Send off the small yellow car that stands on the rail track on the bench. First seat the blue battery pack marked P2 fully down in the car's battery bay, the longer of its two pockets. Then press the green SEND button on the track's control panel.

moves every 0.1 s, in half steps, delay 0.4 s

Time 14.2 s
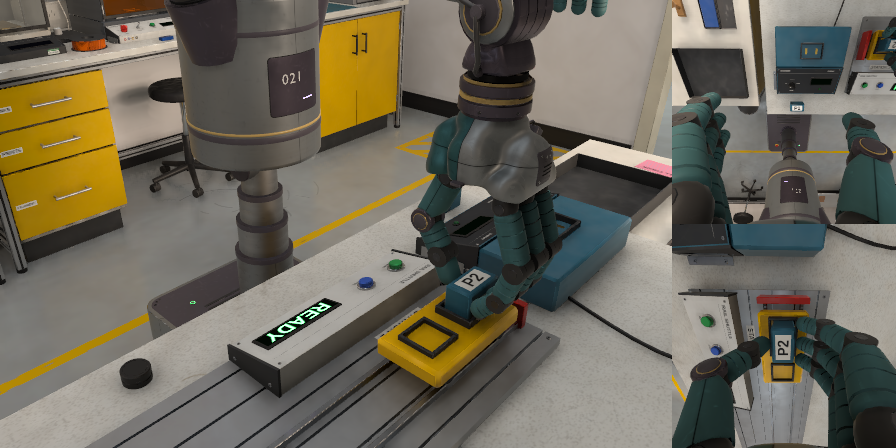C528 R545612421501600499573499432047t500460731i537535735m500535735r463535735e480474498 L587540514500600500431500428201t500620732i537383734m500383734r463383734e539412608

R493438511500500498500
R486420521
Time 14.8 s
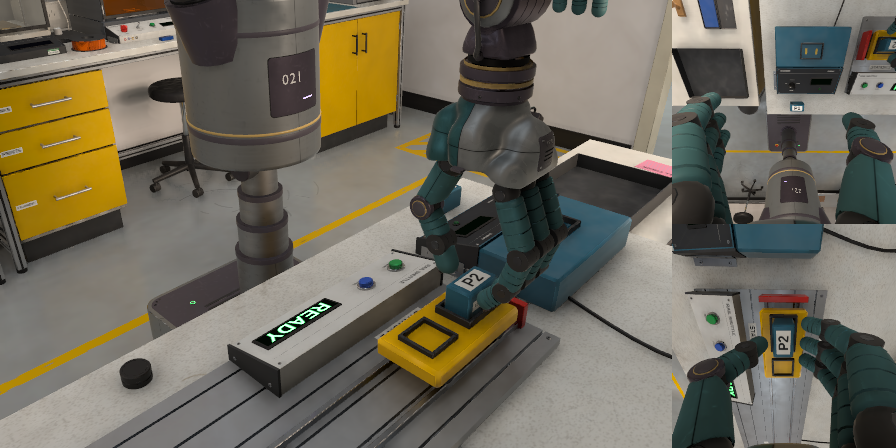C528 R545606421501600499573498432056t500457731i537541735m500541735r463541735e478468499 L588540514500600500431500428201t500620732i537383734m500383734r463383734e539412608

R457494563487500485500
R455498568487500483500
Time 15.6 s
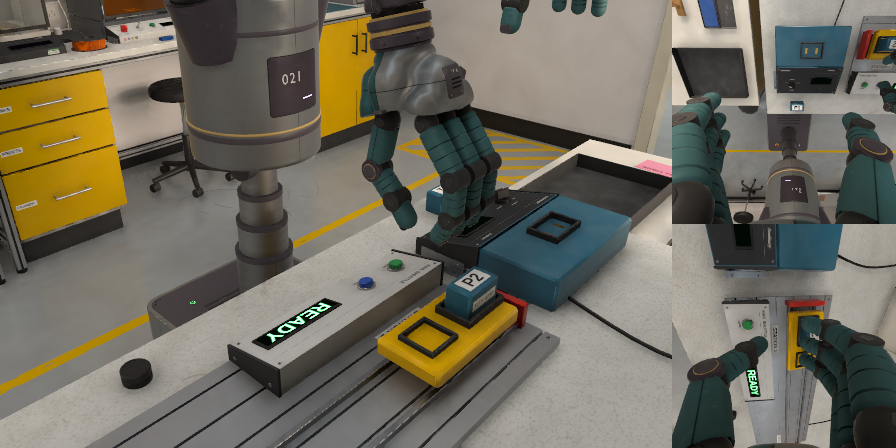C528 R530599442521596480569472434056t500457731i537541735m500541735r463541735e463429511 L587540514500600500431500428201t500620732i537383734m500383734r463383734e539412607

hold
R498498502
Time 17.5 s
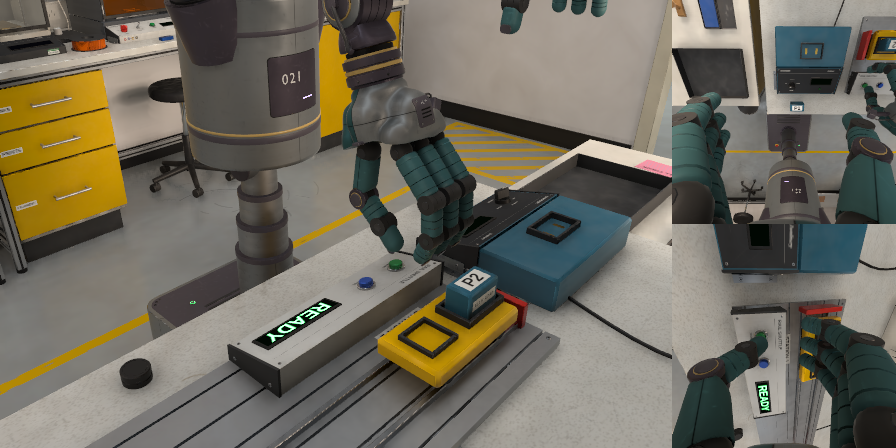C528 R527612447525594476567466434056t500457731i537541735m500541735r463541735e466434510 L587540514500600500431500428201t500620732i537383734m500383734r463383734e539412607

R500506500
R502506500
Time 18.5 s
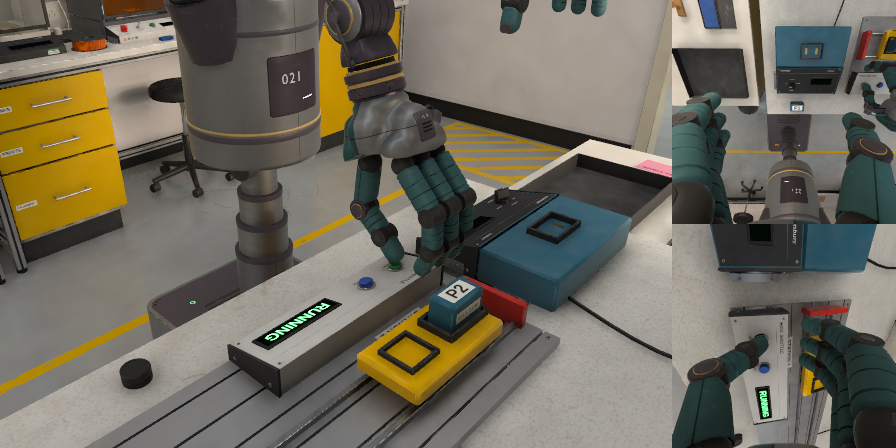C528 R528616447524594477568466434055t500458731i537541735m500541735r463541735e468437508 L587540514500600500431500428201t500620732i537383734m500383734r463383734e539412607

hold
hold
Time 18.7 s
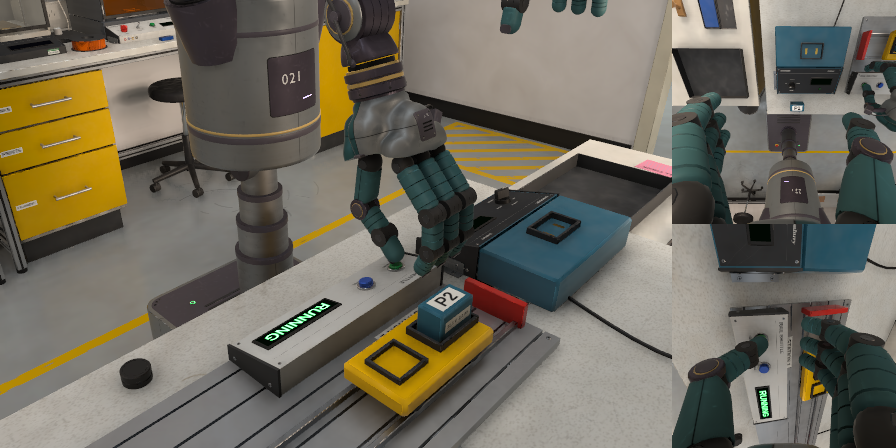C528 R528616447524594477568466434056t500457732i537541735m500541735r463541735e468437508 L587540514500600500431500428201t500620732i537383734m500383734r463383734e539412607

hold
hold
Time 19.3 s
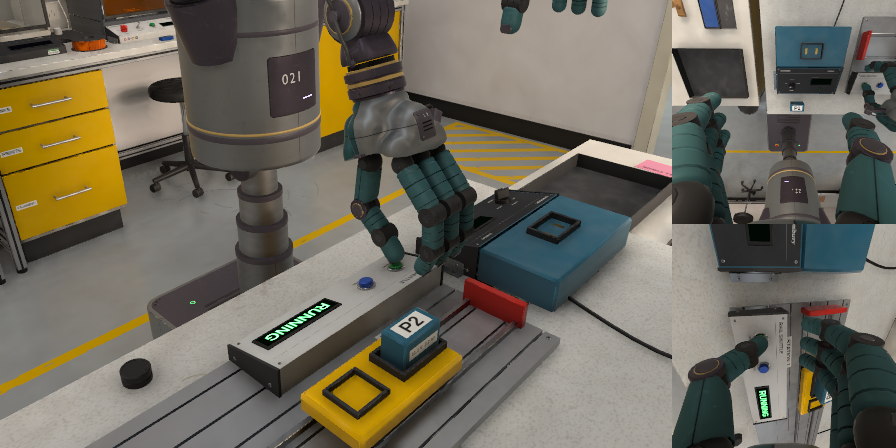C528 R528616447524594476567466434056t500457732i537541735m500541735r463541735e468437508 L587540514500600500431500428201t500620732i537383734m500383734r463383734e539412607

R482418521t500486500i500513500m500513500r500513500
R478408524t500484500i500516500m500517500r500517500
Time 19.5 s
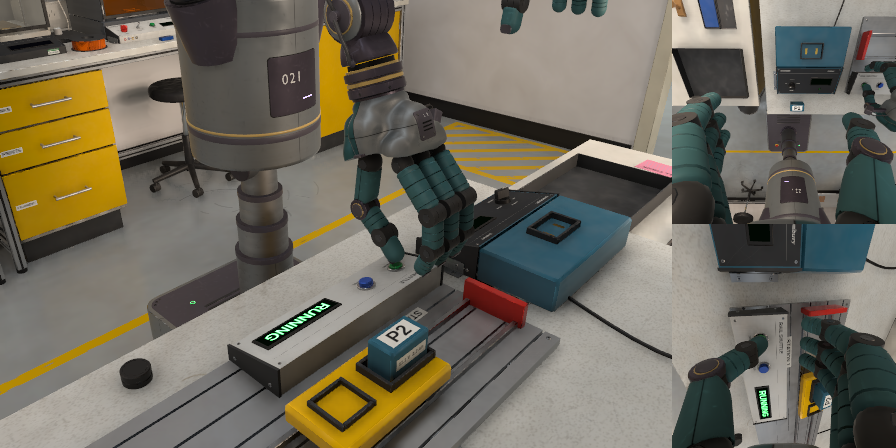C528 R528616447524594476567466434056t500457732i537541735m500541735r463541735e468437508 L587540514500600500431500428201t500620732i537383734m500383734r463383734e539412607

R476410526t500484500i500518500m500518500r500518500
R478426524t500483500i500518500m500518500r500518500
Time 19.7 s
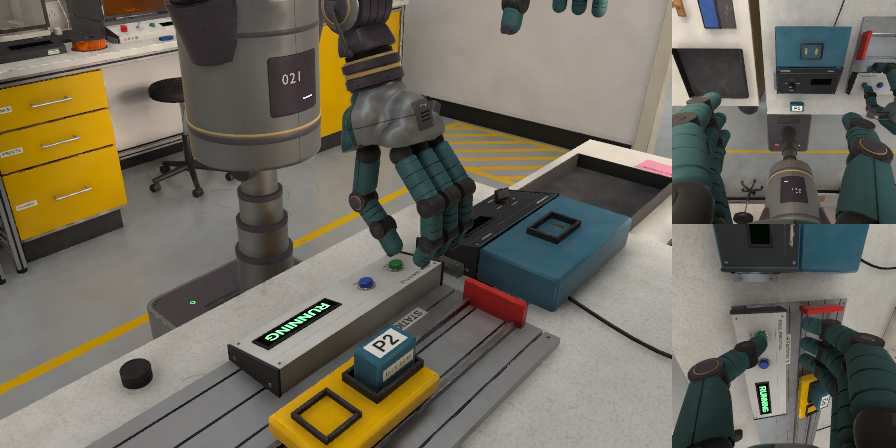C528 R527611447525594476567465435059t500455732i537542735m500542735r463542735e466434509 L588540514500600500431500428201t500620732i537383734m500383734r463383734e539412607

R483442517t500482500i500518500m500518500r500518500
R487460513t500481500i500518500m500518500r500518500
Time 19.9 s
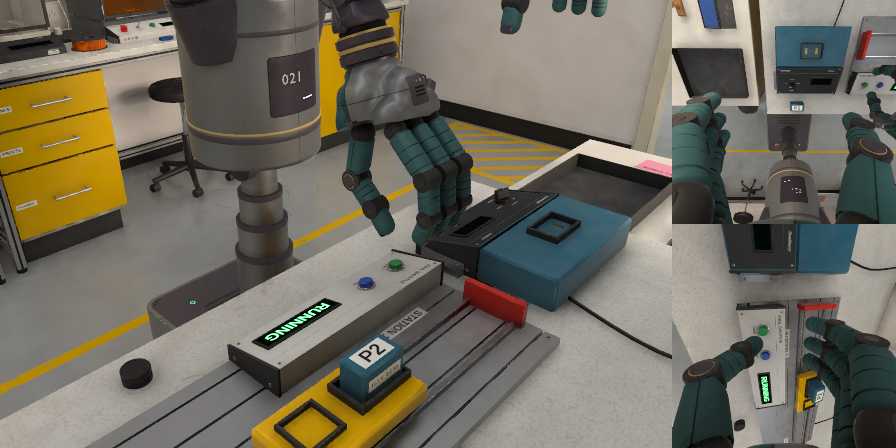C528 R525602449525594475567465435076t500446732i537551735m500550735r463550735e463427513 L587540514500600500431500428201t500620732i537383734m500383734r463383734e539412607

R493472511t500481500i500518500m500518500r500518500
R496484506t500481499i500518499m500518499r500518499
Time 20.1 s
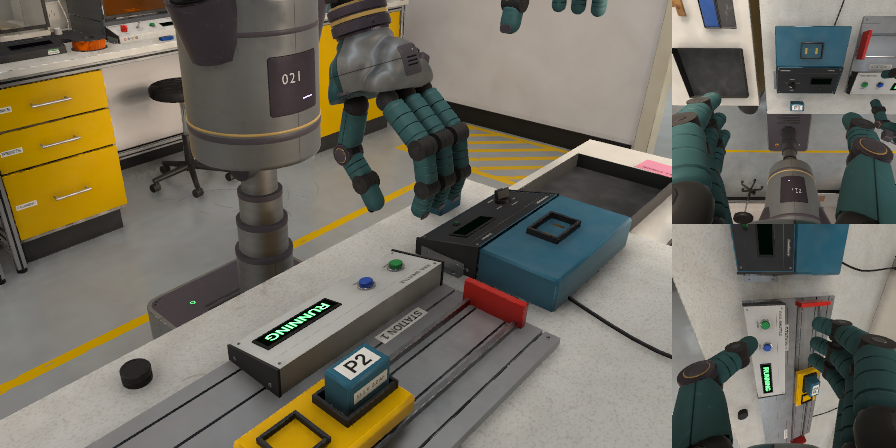C528 R522593452526593475567464435097t500437732i537562735m500562735r463562735e458420517 L587540514500600500431500428201t500620732i537383734m500383734r463383734e539412607

R496492504t500482499i500518499m500517499r500517499
R498496502t500484500i500517500m500517500r500517500
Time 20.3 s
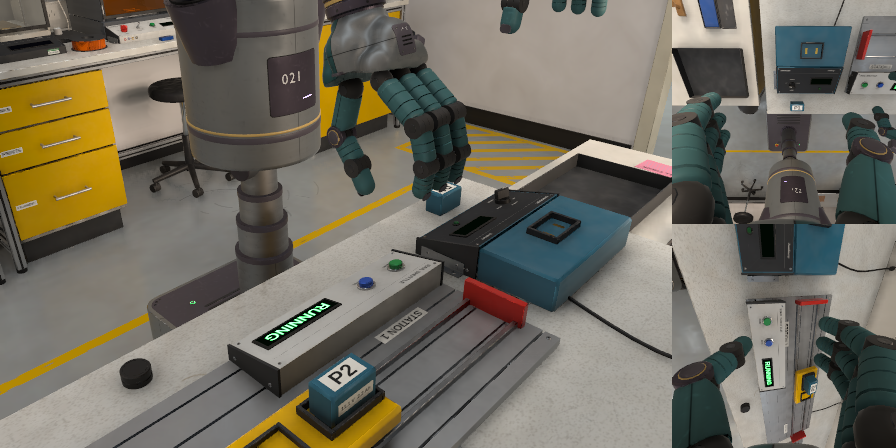C528 R521588454525594476567465435119t500426732i537573735m500573735r463573735e455415520 L587540514500600500431500428201t500620732i537383734m500383734r463383734e539412607

Rt500481500i500513501m500517500r500517500
Rt500480500i500515500m500517500r500517500
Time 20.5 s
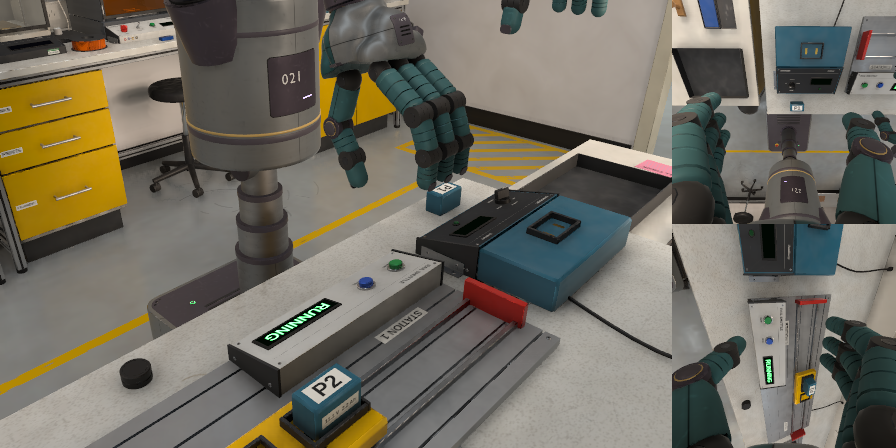C528 R520586454525594476567465435142t500415733i537584735m500585735r463585735e453413522 L587540514500600500431500428201t500620732i537383734m500383734r463383734e539412607

Rt500486500i500509501m500512500r500512500
Ri500509499
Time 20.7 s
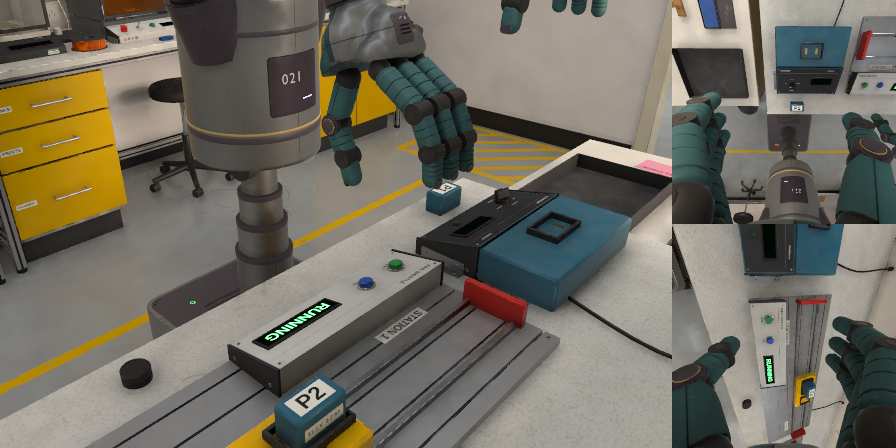C528 R520586454525594476567465435164t500404732i537596734m500596735r463596735e453413522 L587540514500600500431500428201t500620732i537383734m500383734r463383734e539412607

Rt500496500i500504500
hold
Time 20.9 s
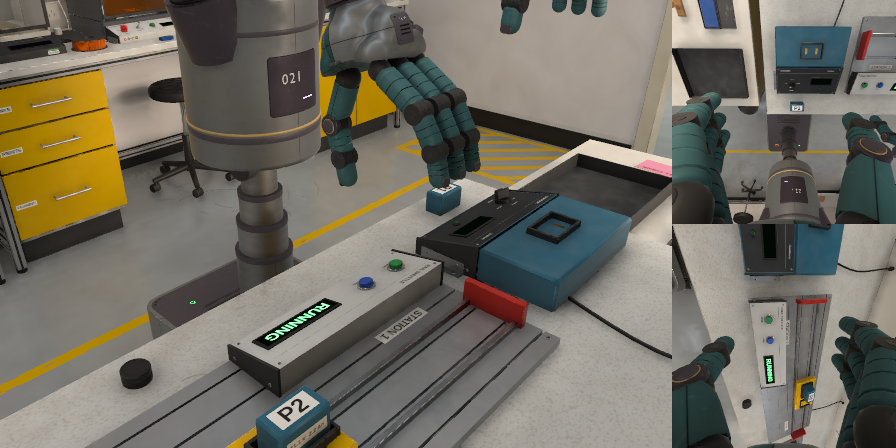C528 R520586454525594476567466435187t500393732i537606735m500608735r463608735e453413522 L587540514500600500431500428201t500620732i537383734m500383734r463383734e539412607

Ri500501500
hold
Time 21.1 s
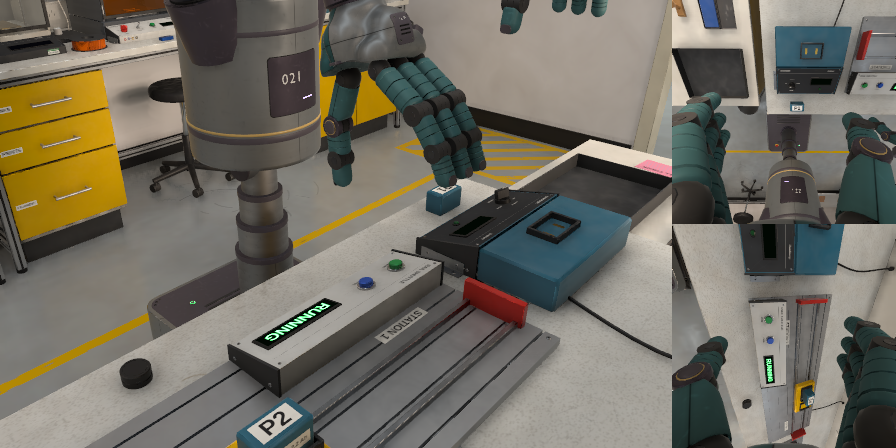C528 R520586454525594476567466435202t500383732i537613735m500616735r463616735e453413522 L587540514500600500431500428201t500620732i537383734m500383734r463383734e539412607

hold
hold
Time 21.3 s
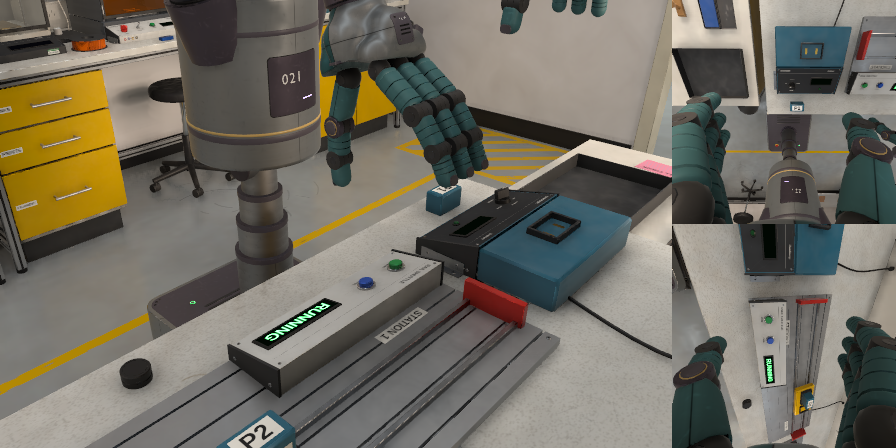C528 R520586454525594476567466435202t500381732i537617735m500617735r463617735e453413522 L587540514500600500431500428201t500620732i537383734m500383734r463383734e539412607

hold
hold
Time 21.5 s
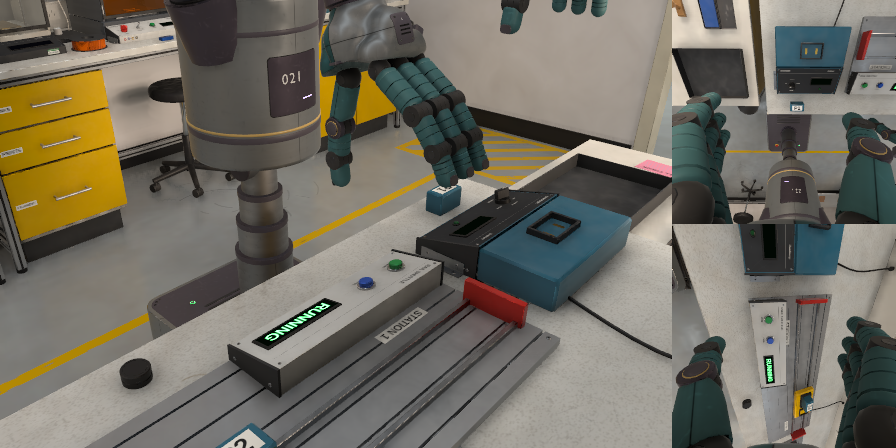C528 R520586454525594476567466435202t500380732i537617735m500617735r463617735e453413522 L587540514500600500431500428201t500620732i537383734m500383734r463383734e539412607

hold
hold
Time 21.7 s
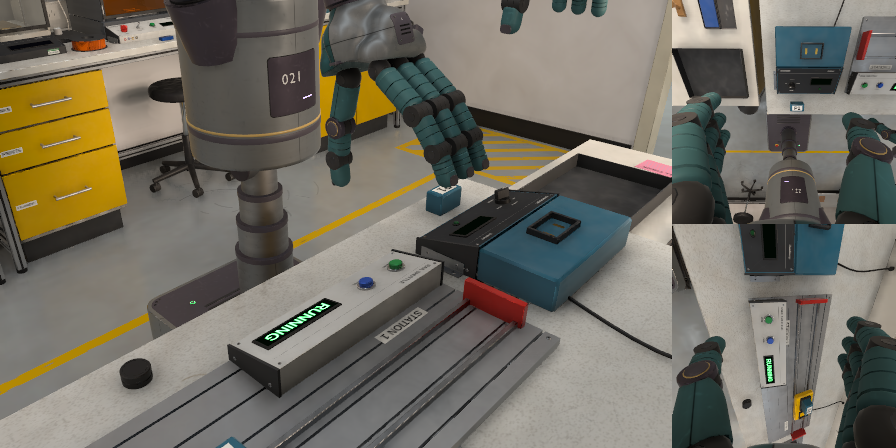C528 R520586454525594476567466435202t500380732i537617735m500617735r463617735e453413522 L587540514500600500431500428201t500620732i537383734m500383734r463383734e539412607

hold
hold
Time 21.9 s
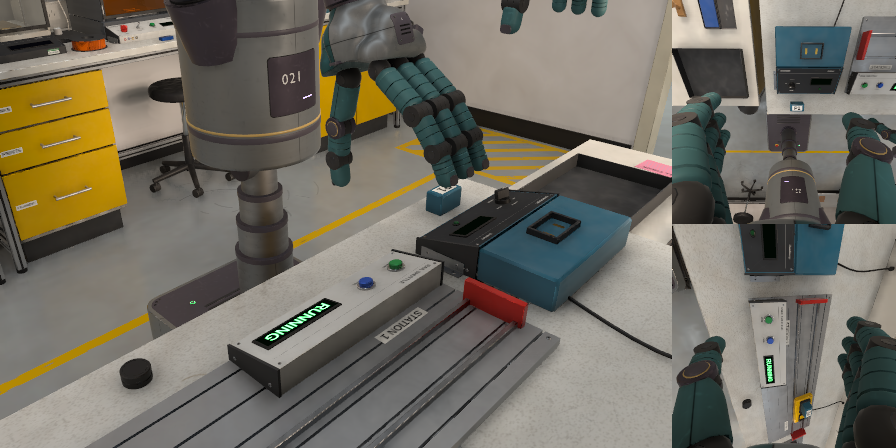C528 R520586454525594476567466435202t500380732i537617735m500617735r463617735e453413522 L587540514500600500431500428201t500620732i537383734m500383734r463383734e539412607

hold
hold
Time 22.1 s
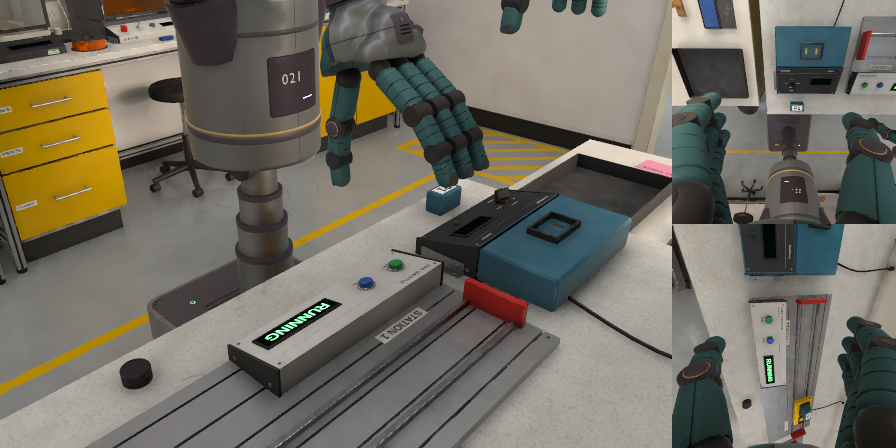C528 R520586454525594476567466435202t500380732i537617735m500617735r463617735e453413522 L587540514500600500431500428201t500620732i537383734m500383734r463383734e539412607

hold
hold
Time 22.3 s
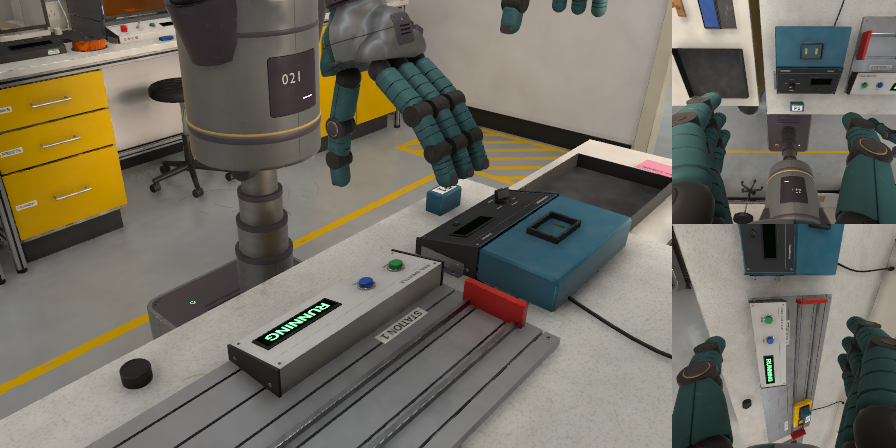C528 R520586454525594476567466435202t500380732i537617735m500617735r463617735e453413522 L587540514500600500431500428201t500620732i537383734m500383734r463383734e539412607

hold
hold
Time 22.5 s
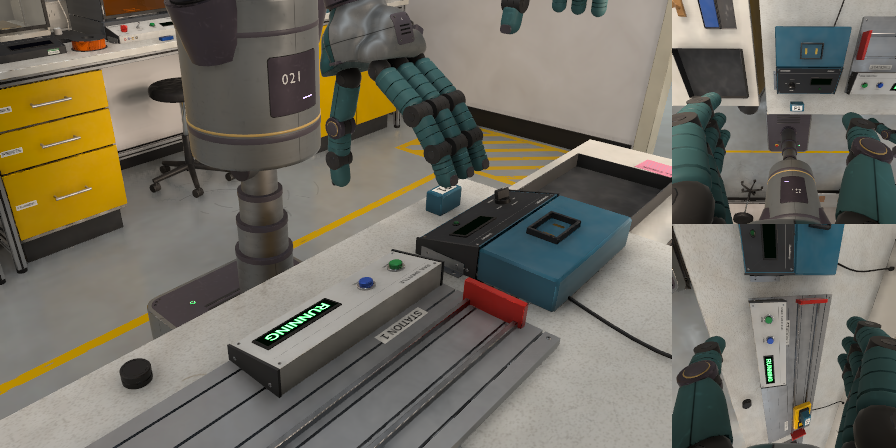C528 R520586454525594476567466435202t500380732i537617735m500617735r463617735e453413522 L587540514500600500431500428201t500620732i537383734m500383734r463383734e539412607

hold
hold
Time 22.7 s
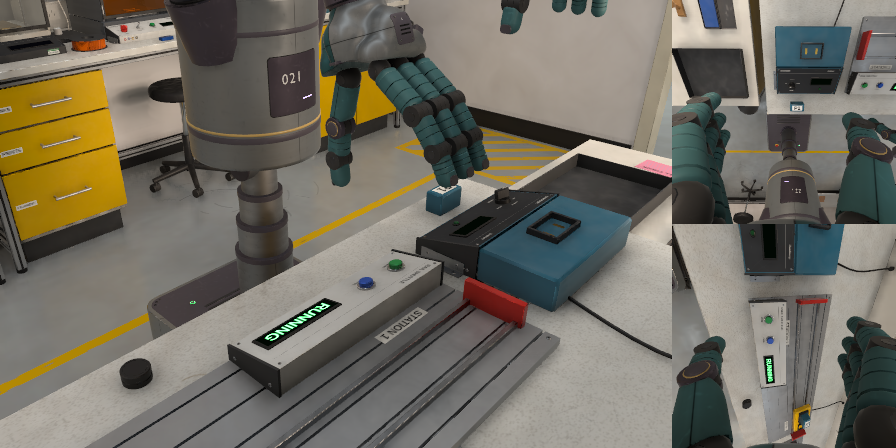C528 R520586454525594476567466435202t500380732i537617735m500617735r463617735e453413522 L587540514500600500431500428201t500620732i537383734m500383734r463383734e539412607

hold
hold
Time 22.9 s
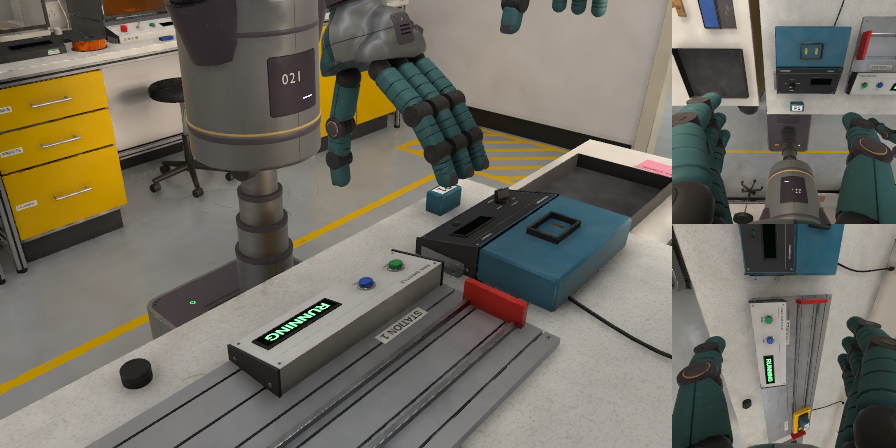C528 R520586454525594476567466435202t500380732i537617735m500617735r463617735e453413522 L587540514500600500431500428201t500620732i537383734m500383734r463383734e539412607

hold
hold
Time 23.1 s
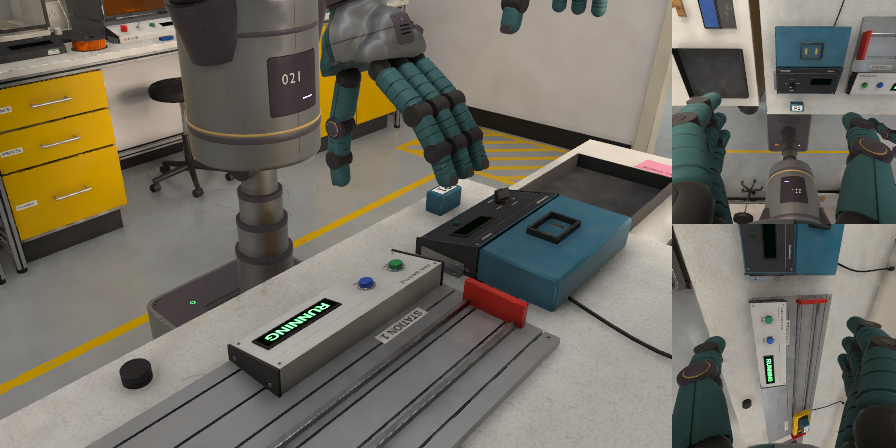C528 R520586454525594476567466435202t500380732i537617735m500617735r463617735e453413522 L587540514500600500431500428201t500620732i537383734m500383734r463383734e539412607

hold
hold
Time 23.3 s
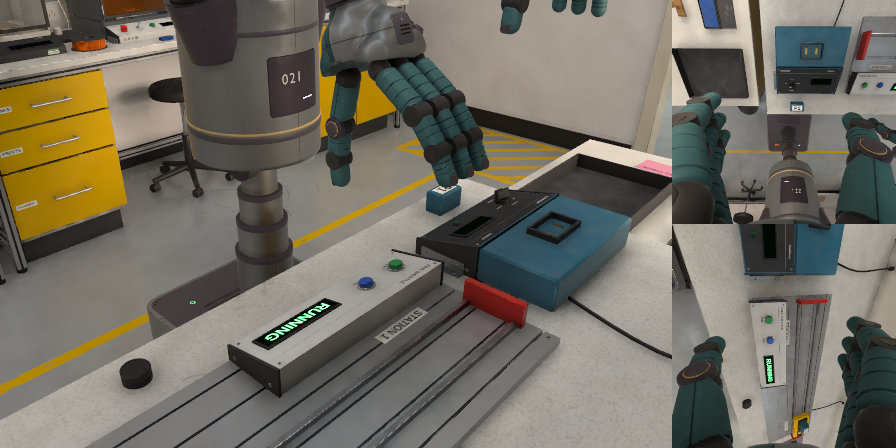C528 R520586454525594476567466435202t500380732i537617735m500617735r463617735e453413522 L587540514500600500431500428201t500620732i537383734m500383734r463383734e539412607

hold
hold
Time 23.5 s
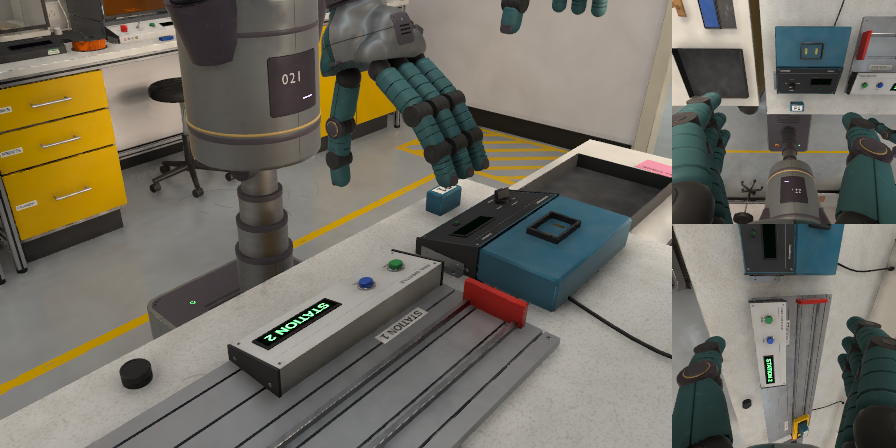C528 R520586454525594476567466435202t500380732i537617735m500617735r463617735e453413522 L587540514500600500431500428201t500620732i537383734m500383734r463383734e539412607

hold
hold
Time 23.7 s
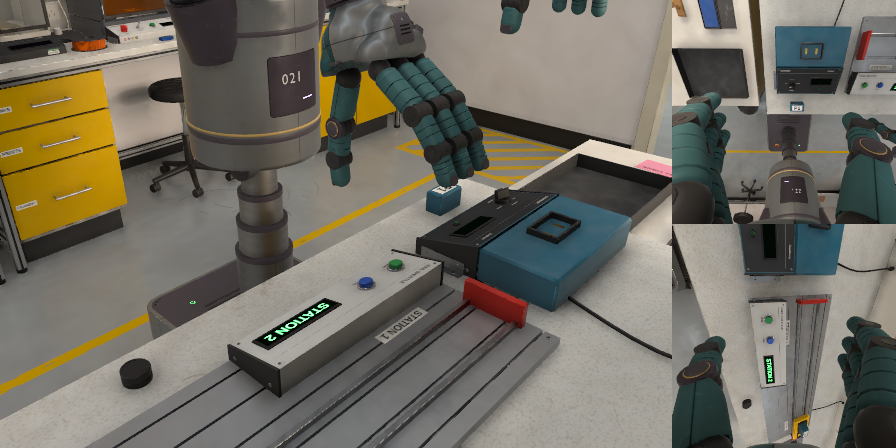C528 R520586454525594476567466435202t500380732i537617735m500617735r463617735e453413522 L587540514500600500431500428201t500620732i537383734m500383734r463383734e539412607

hold
hold
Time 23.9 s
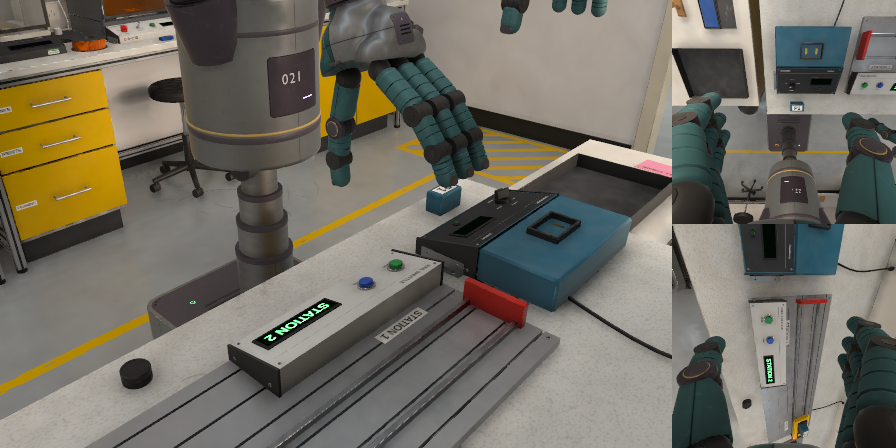C528 R520586454525594476567466435202t500380732i537617735m500617735r463617735e453413522 L587540514500600500431500428201t500620732i537383734m500383734r463383734e539412607

hold
hold
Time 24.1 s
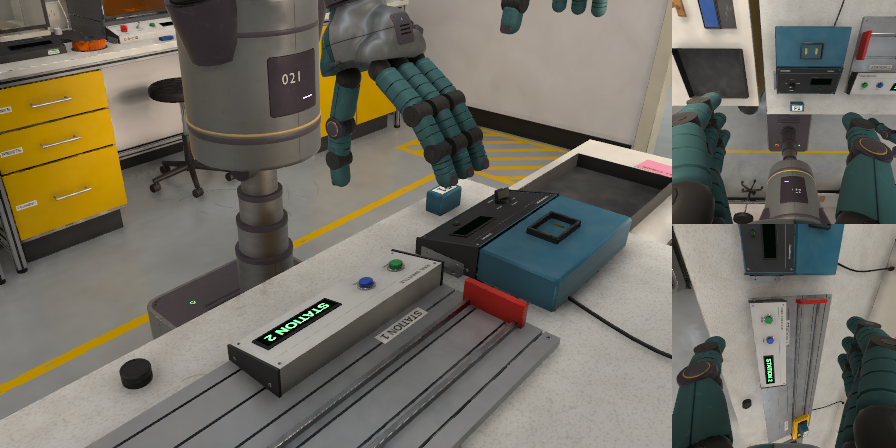C528 R520586454525594476567466435202t500380732i537617735m500617735r463617735e453413522 L587540514500600500431500428201t500620732i537383734m500383734r463383734e539412607

hold
hold
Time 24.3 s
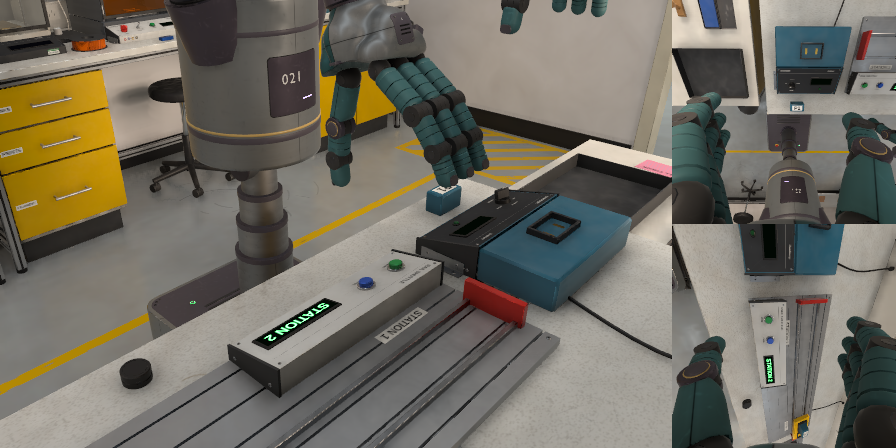C528 R520586454525594476567466435202t500380732i537617735m500617735r463617735e453413522 L587540514500600500431500428201t500620732i537383734m500383734r463383734e539412607

done
